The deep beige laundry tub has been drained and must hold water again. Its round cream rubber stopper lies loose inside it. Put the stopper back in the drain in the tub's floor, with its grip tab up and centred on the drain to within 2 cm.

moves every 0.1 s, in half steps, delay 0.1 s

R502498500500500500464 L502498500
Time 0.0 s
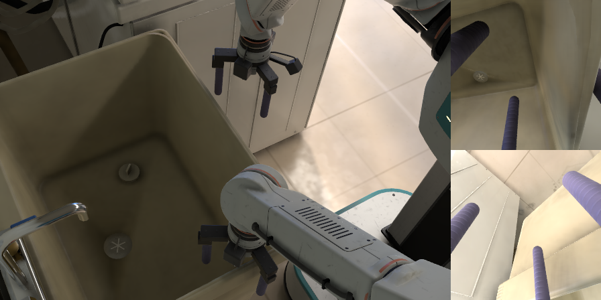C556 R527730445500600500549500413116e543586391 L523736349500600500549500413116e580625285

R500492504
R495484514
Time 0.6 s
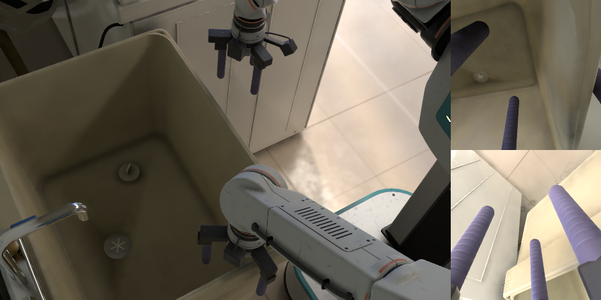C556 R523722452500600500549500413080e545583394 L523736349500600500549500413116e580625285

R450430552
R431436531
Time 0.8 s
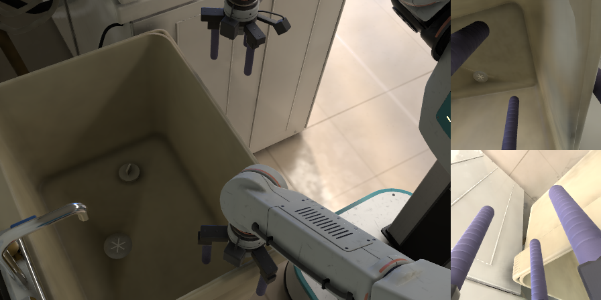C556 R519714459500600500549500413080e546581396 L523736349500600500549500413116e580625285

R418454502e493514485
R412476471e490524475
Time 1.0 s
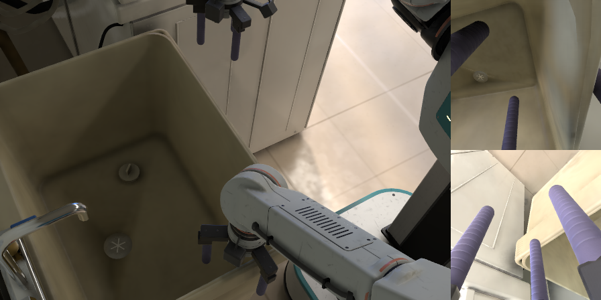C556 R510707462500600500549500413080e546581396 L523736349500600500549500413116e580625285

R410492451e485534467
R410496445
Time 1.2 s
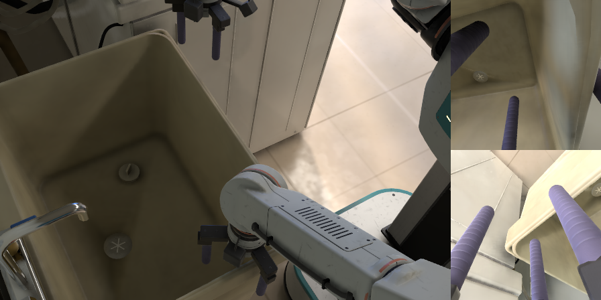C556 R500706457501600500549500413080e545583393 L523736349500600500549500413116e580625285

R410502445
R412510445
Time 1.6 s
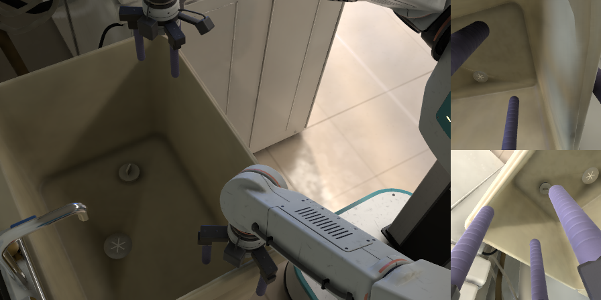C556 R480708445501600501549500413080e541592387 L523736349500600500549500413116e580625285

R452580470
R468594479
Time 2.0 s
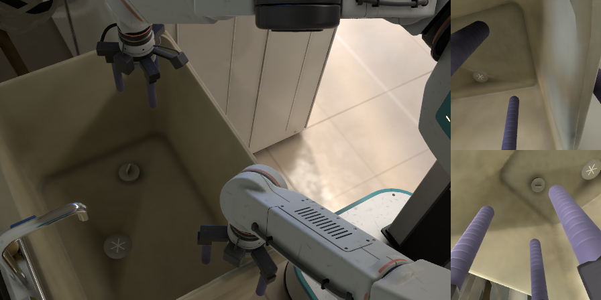C556 R470726439502600500549499413080e532605386 L523736349500600500549500413116e580625285

R481602486500500504500e461568511
R481602488e463574511
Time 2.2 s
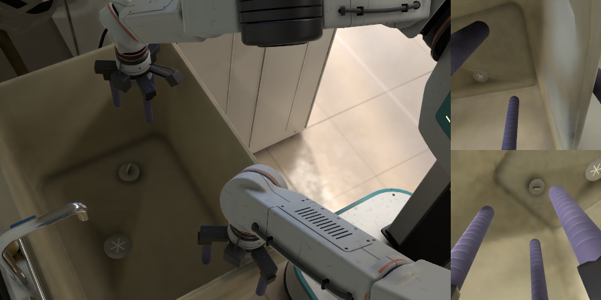C556 R467738438501600500549499413080e527612387 L523736349500600500549500413116e580625285

R481602488
R479602488
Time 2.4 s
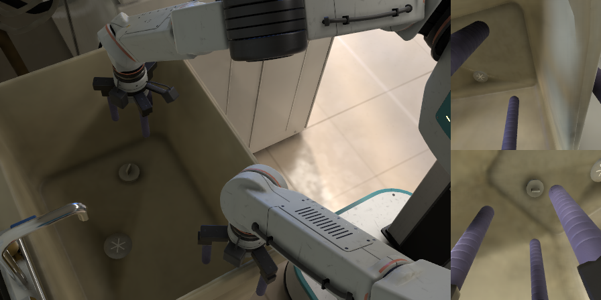C556 R465749436501600500549500413080e523620388 L523736349500600500549500413116e580625285

R479602488
R481602488
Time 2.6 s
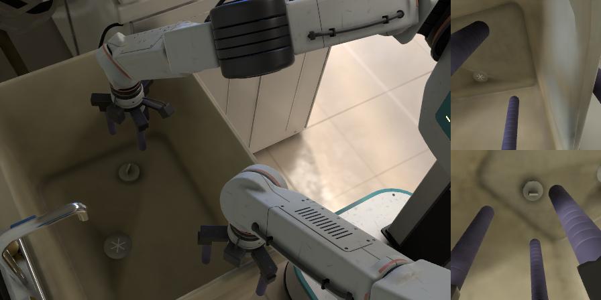C556 R462761435501600500549500413080e520629389 L523736349500600500549500413116e580625285

R481598488e482586519
R483590491e486580523 Le500506498
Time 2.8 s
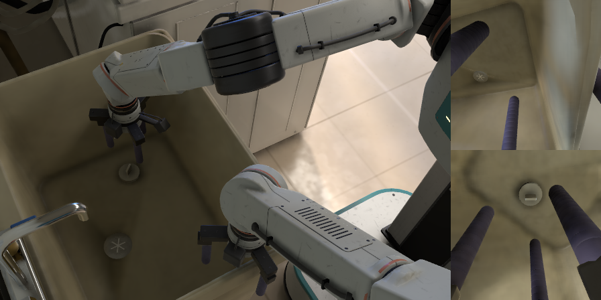C556 R460773433501600500549499413080e518639390 L523736349500600500549500413116e580625285

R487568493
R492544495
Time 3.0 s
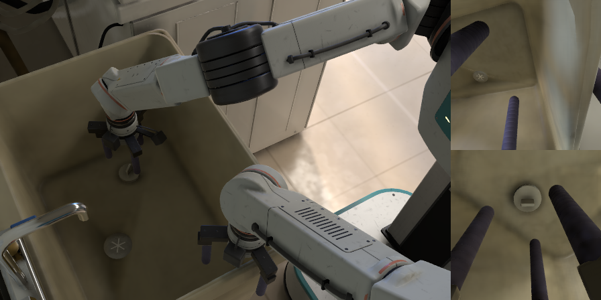C556 R458782432501600500549499413080e516647393 L523736349500600500549500413116e580625284

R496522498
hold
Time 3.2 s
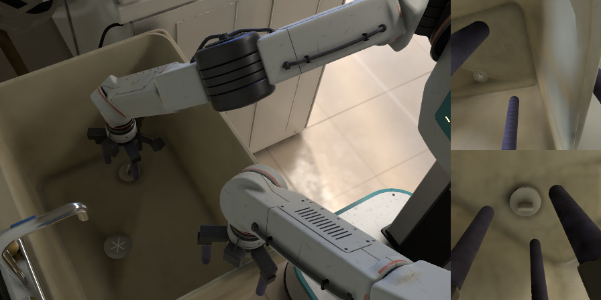C556 R457786431501600500549500413080e516652394 L523736349500600500549500413116e580625284

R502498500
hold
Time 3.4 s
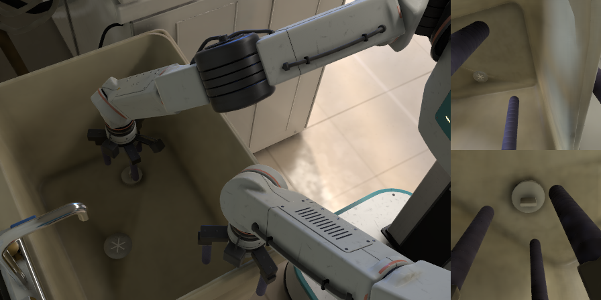C556 R457787431500600500549500413080e516653394 L523736349500600500549500413116e580625284

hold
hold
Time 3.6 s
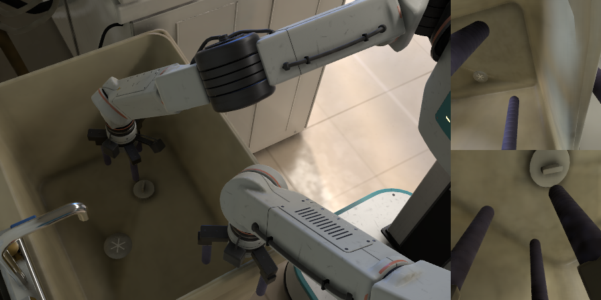C556 R457787431500600500549500413080e516653394 L523736349500600500549500413116e580625284

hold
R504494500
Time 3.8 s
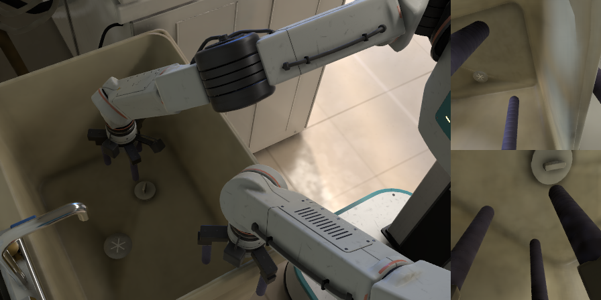C556 R457787431500600500549500413080e516653394 L523736349500600500549500413116e580625284

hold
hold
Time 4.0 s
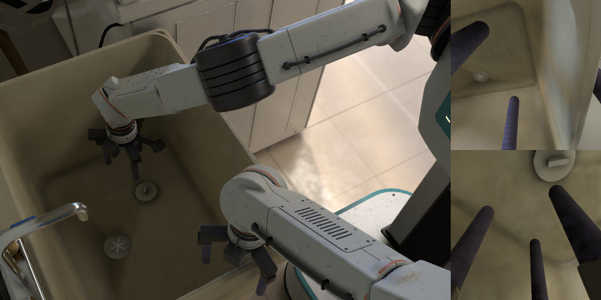C556 R457786432500600500549500413080e516653394 L523736349500600500549500413116e580625284

hold
R506498494
R515498485
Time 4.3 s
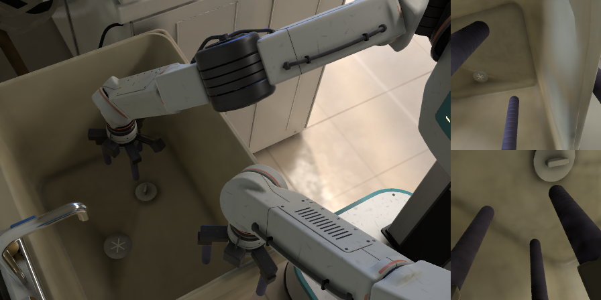C556 R457786431500600500549500413080e516653394 L523736349500600500549500413116e580625284

R528496470
R537496459
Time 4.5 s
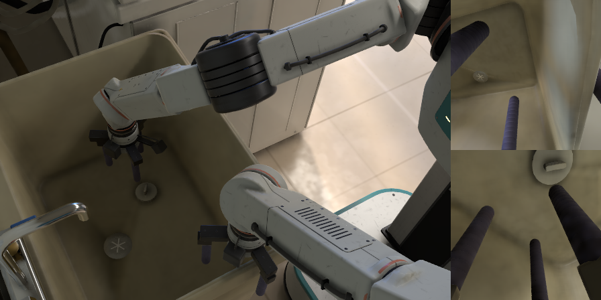C556 R459787430500600500549500413080e516652392 L523736349500600500549500413116e580625284

R542496455
R539498457
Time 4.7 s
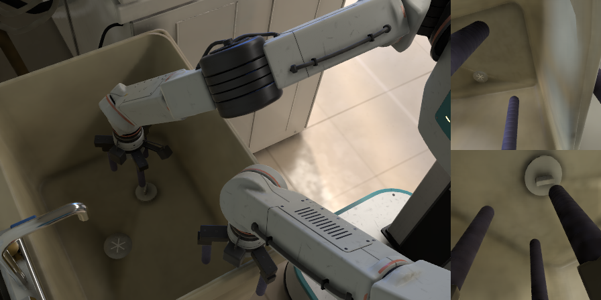C556 R462786426500600500549500413080e519650388 L523736349500600500549500413116e580625284

R531498468
R520498479e509496487
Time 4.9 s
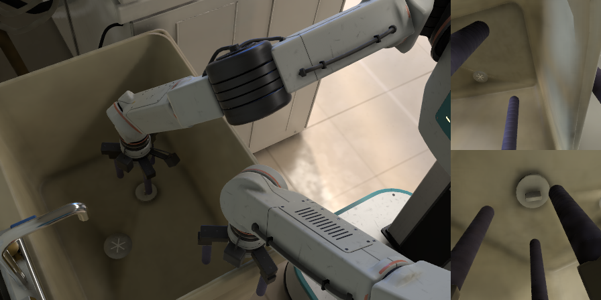C556 R467786421500600500549500413080e521649384 L523736349500600500549500413116e580625284

R511498491e500496500
Re498502504
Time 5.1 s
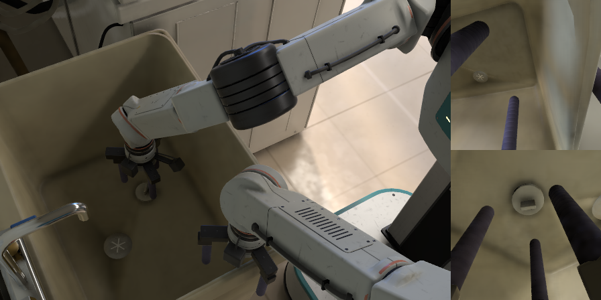C556 R469786419500600500549500413080e522648383 L523736349500600500549500413116e580625284

R502496500
hold
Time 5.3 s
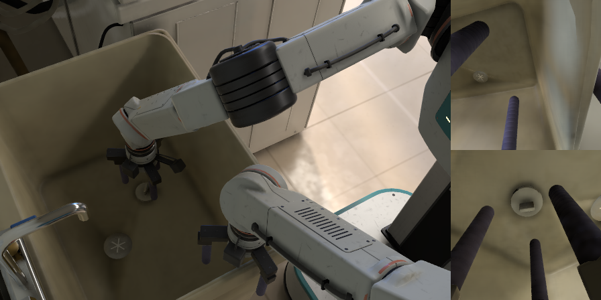C556 R469786418500600500549500413080e522647383 L523736349500600500549500413116e580625284

hold
hold
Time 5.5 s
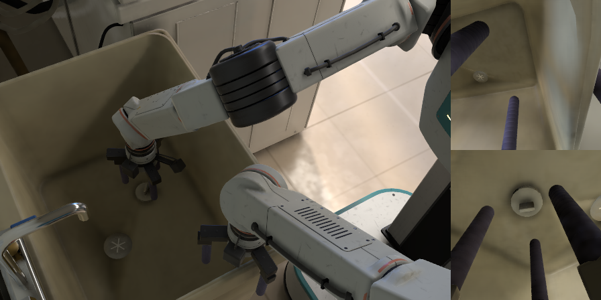C556 R469786418500600500549500413080e522647383 L523736349500600500549500413116e580625285

R502506500
R502516500
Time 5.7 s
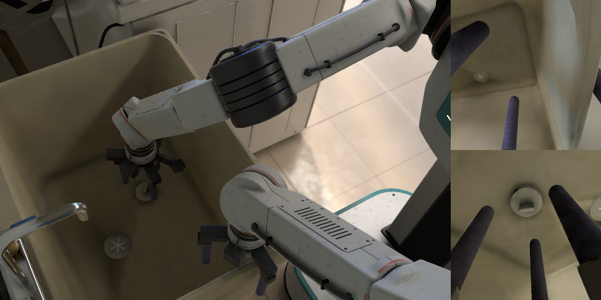C556 R469786418500600500549500413080e522647383 L523736349500600500549500413116e580625285

R502524500
R500530498
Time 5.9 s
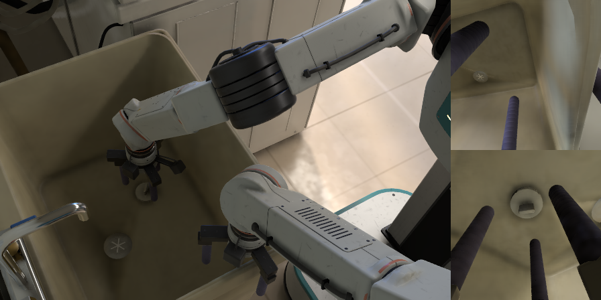C556 R469788418500600500549500413080e522649383 L523736349500600500549500413116e580625285

R500532498
R502532500
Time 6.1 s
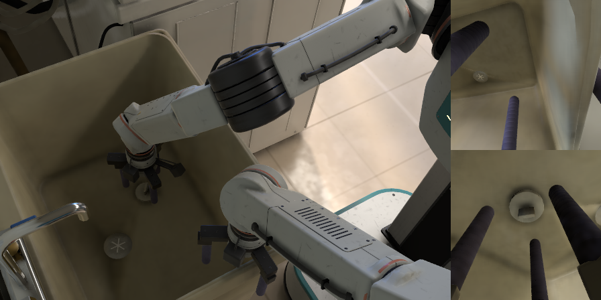C556 R469792418500600500549500413080e521652384 L523736349500600500549500413116e580625285

R502526500
R502518500
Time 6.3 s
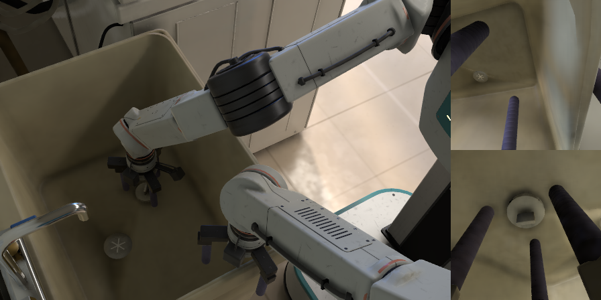C556 R469796418500600500549500413080e521655385 L523736349500600500549500413116e580625285

R500508500
hold
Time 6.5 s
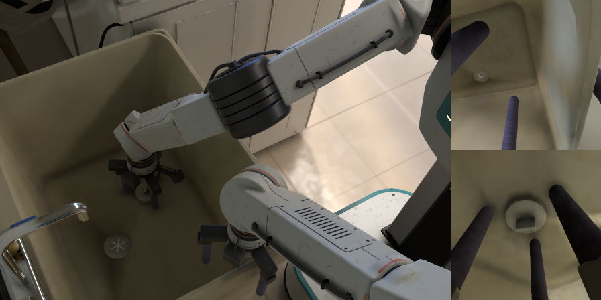C556 R469798418500600500549500413080e521658385 L523736349500600500549500413116e580625285

hold
hold
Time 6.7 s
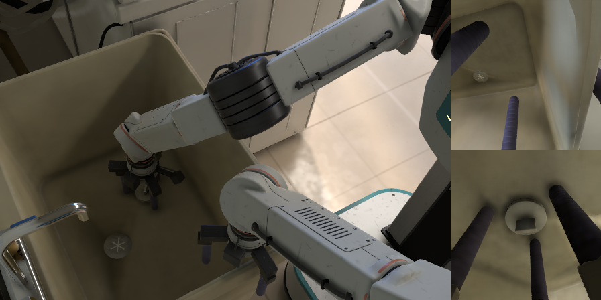C556 R469799418500600500549500413080e521658386 L523736349500600500549500413116e580625284

R502496500500500500462
hold
hold
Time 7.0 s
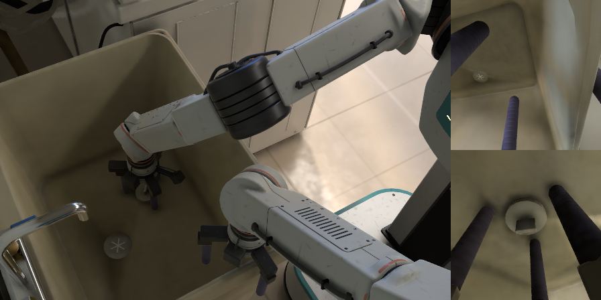C556 R469799418500600500549500413080e521658386 L523736349500600500549500413116e580625284

hold
hold
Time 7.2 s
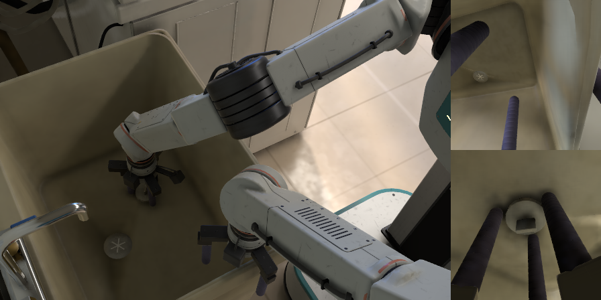C556 R469799418500600500549500413050e521658386 L523736349500600500549500413116e580625285

hold
hold
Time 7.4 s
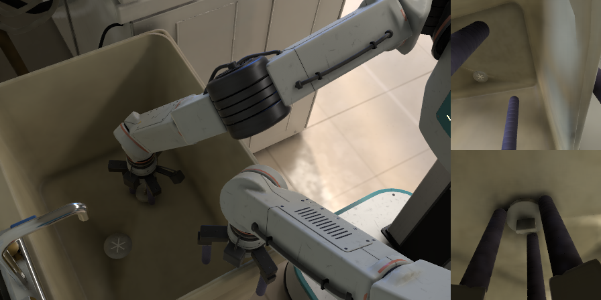C556 R469799418500600500549500413048e521658386 L523736349500600500549500413116e580625285

R502498498500500500492
hold
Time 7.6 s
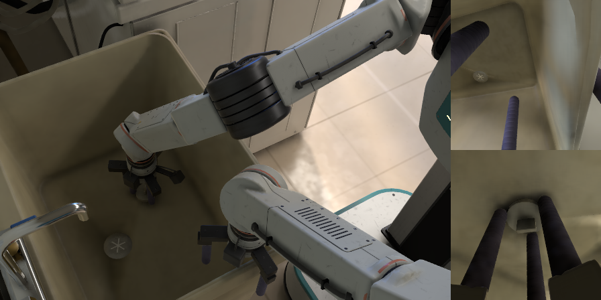C556 R469799418500600500549500413047e521658386 L523736349500600500549500413116e580625285

R502496500500500500504
hold
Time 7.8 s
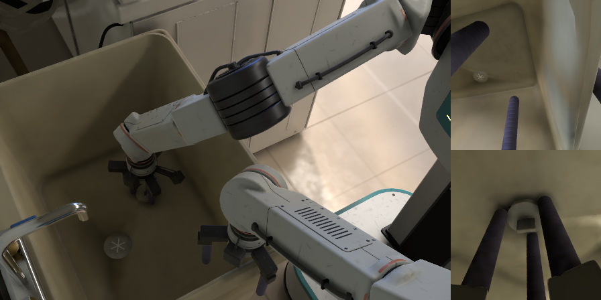C556 R469799418500600500549500413047e521658385 L523736349500600500549500413116e580625285

hold
R502498500500500502504
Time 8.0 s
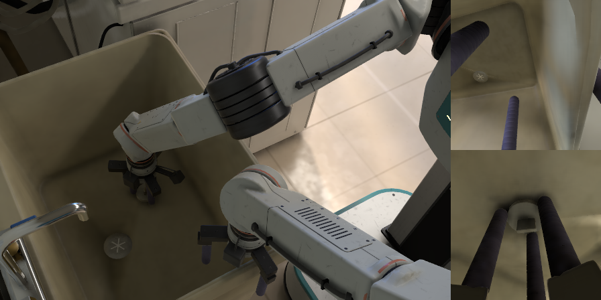C556 R469799418500600500549500413046e521658386 L523736349500600500549500413116e580625285

hold
hold
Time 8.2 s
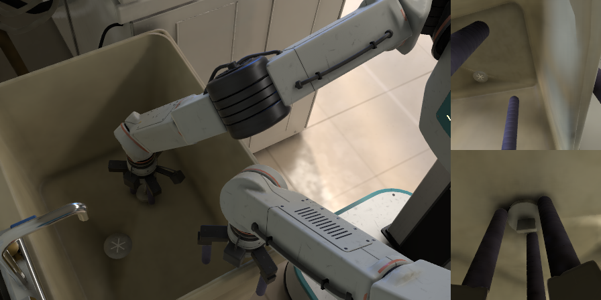C556 R469799418500600500549500413046e521658386 L523736349500600500549500413116e580625285

R502486498
R500472494
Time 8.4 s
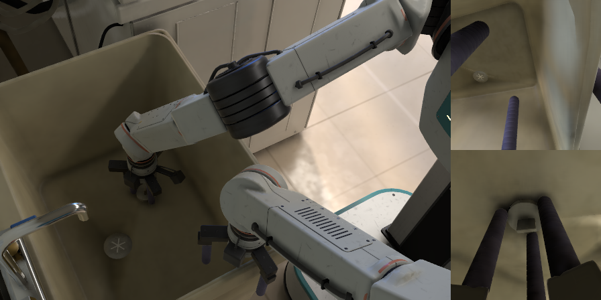C556 R469799418500600500549500413046e521658386 L523736349500600500549500413116e580625285

R492456477
R483450457
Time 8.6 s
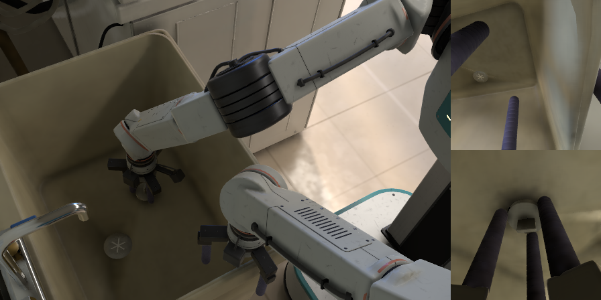C556 R469795417500600500549500413046e521656385 L523736349500600500549500413116e580625285

R473464432
R467484415
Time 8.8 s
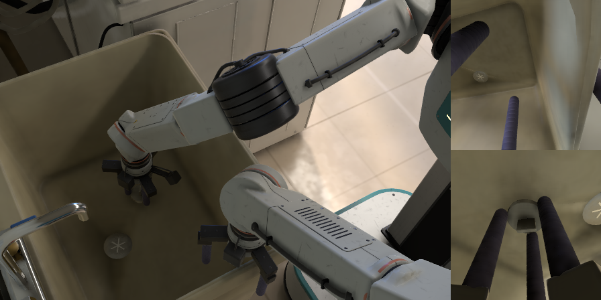C556 R466790411499600500549500413046e523652381 L523736349500600500549500413116e580625285

R465496409
R465500409500500500500e509528493
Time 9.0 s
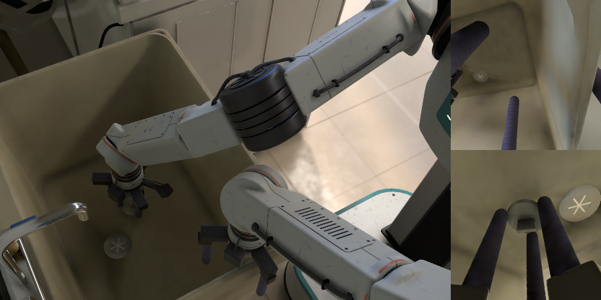C556 R462789401500600500549500413046e526654378 L523736349500600500549500413116e580625285

R469506415e495520510
R471510430e488524519
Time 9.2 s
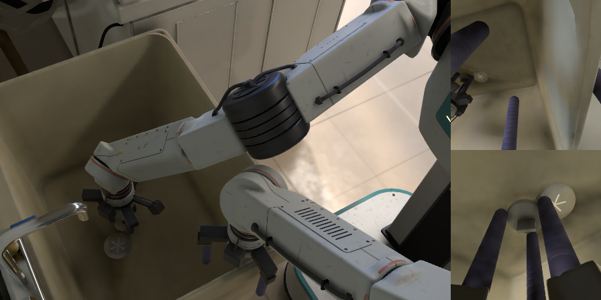C556 R458790391500600500549500413046e527657377 L523736349500600500549500413116e580625285

R481514456e490526519
R494518479e493524517
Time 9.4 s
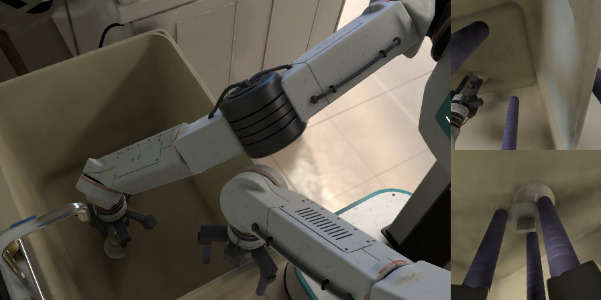C556 R455792384500600501549500413046e526659378 L523736349500600500549500413116e580625284

hold
R502500500
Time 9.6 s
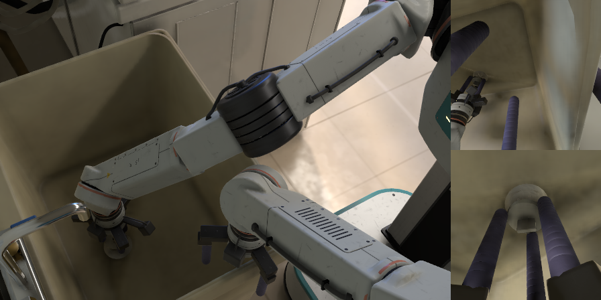C556 R455794383500600500549500413046e526661380 L523736349500600500549500413116e580625284

hold
R502498500
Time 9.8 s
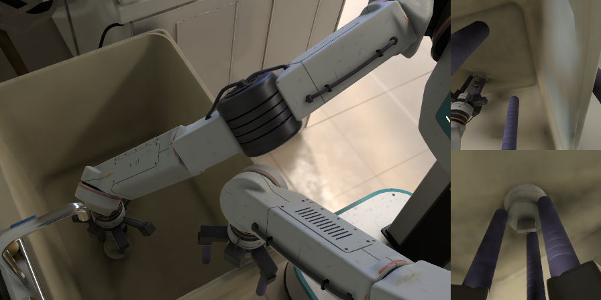C556 R454794383500600500549500413046e525661380 L523736349500600500549500413116e580625284

hold
R502504500
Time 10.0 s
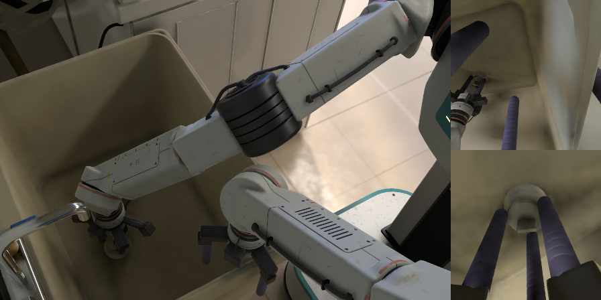C556 R454794383500600500549500413046e525661380 L523736349500600500549500413116e580625284

R502508500
R504514500
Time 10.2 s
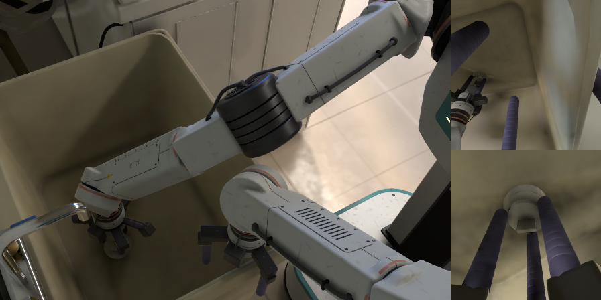C556 R454795383500600500549500413046e525662380 L523736349500600500549500413116e580625284

R504514498
R504514498
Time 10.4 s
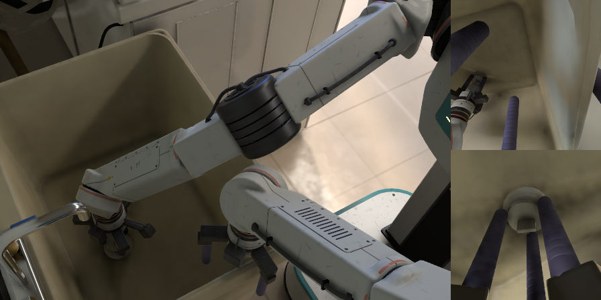C556 R455797383500600500549500413046e525663381 L523736349500600500549500413116e580625284

R502510498
R502504500
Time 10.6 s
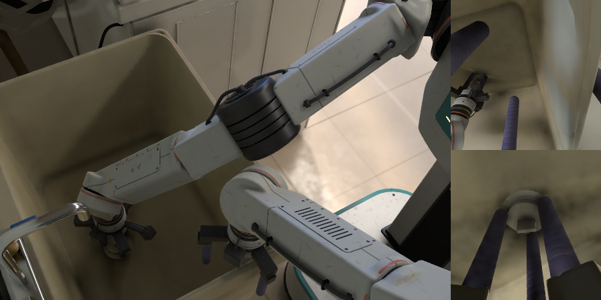C556 R455799383500600500549500413046e526665381 L523736349500600500549500413116e580625284

hold
hold
R502500500500498500534
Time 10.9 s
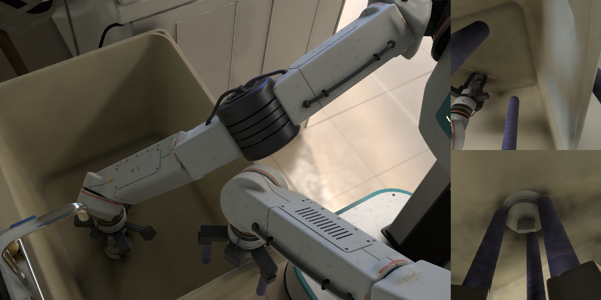C556 R455799383500600500549500413046e525666381 L523736349500600500549500413116e580625284

hold
hold
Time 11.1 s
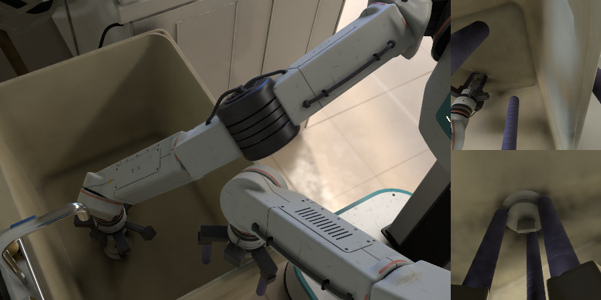C556 R455799382500600500550500413046e525666382 L523736349500600500549500413116e580625284

hold
hold
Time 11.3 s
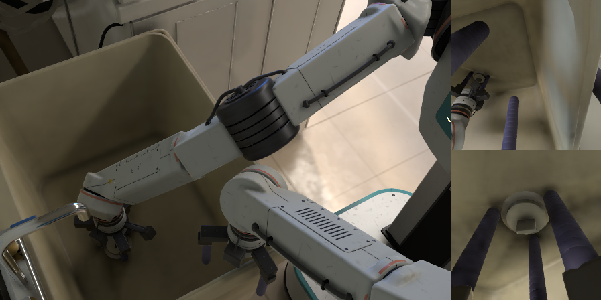C556 R455799383500600500550500413079e525666382 L523736349500600500549500413116e580625284

hold
R504490498
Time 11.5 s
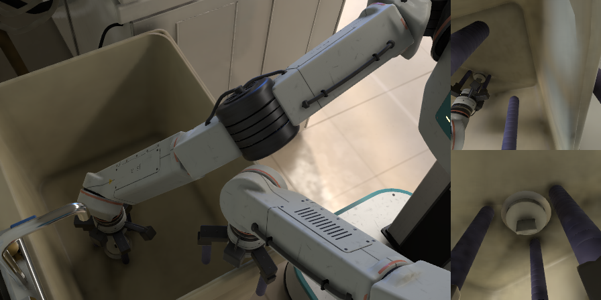C556 R455799383500600500550500413080e525666382 L523736349500600500549500413116e580625284

R504480498
R502462500
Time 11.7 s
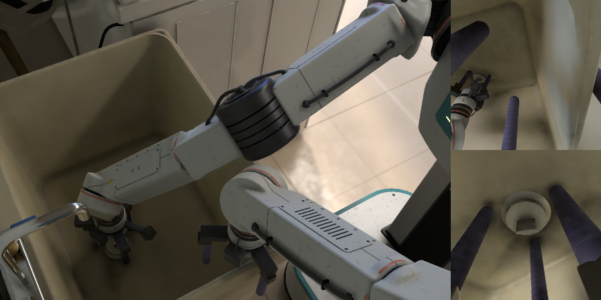C556 R455799383500600500550500413080e525666381 L523736349500600500549500413116e580625284

R500440500
R504420500
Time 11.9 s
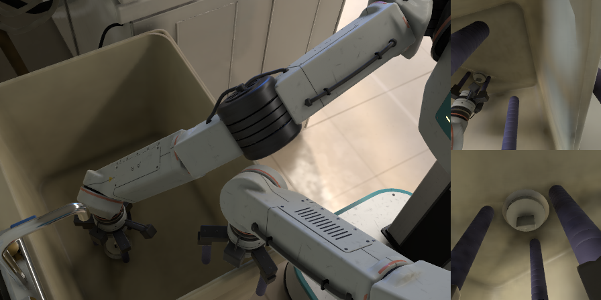C556 R455795382500600500550500413080e526662380 L523736349500600500549500413116e580625284

R510408501e506426480
R518404501e512420479 Le500502500
